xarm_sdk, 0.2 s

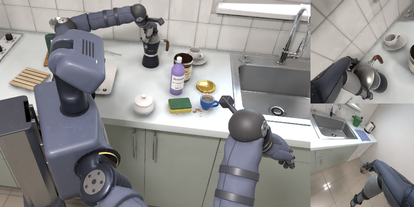R 447 -329 309, 0 0 -100, 100 0 0, 96, tips 15 -12 123, 21 106 124, 4 106 125, -13 107 122, -28 104 102. L 503 566 132, 0 0 -100, -72 -69 0, 84, tips 15 4 125, 21 -98 125, 4 -92 125, -12 -89 121, -26 -87 110. Base. Camera 4 -655 948, 30 67 -68, 93 -38 3
right.set_servo_cartesian([447.4, -329.2, 309.4, 179.9, -0.1, 90.0])
right.set_gripper_position(850)
right.move_thumb(14.9, -12.0, 123.1)
right.move_index(21.1, 105.6, 124.2)
right.move_middle(3.9, 106.3, 125.3)
right.move_ring(-12.6, 106.7, 121.6)
right.move_little(-28.1, 104.3, 102.2)
left.set_servo_cartesian([502.9, 566.3, 132.2, 179.9, -0.2, -46.3])
left.set_gripper_position(744)
left.move_thumb(14.8, 4.5, 125.0)
left.move_index(20.9, -97.6, 125.4)
left.move_middle(4.0, -91.5, 125.3)
left.move_ring(-12.0, -88.5, 121.3)
left.move_little(-26.4, -87.0, 109.7)
base.move(0.0, 0.0, 0.0)

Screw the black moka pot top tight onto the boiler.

right.set_servo_cartesian([449.2, -327.9, 309.1, 180.0, 0.0, 90.0])
left.set_servo_cartesian([505.1, 568.9, 126.1, 179.8, -0.3, -71.5])
left.set_gripper_position(611)
left.move_thumb(14.0, -27.5, 127.0)
left.move_index(20.2, -77.7, 127.4)
left.move_middle(5.0, -76.4, 124.1)
left.move_ring(-12.1, -89.2, 121.3)
left.move_little(-27.2, -90.4, 108.4)
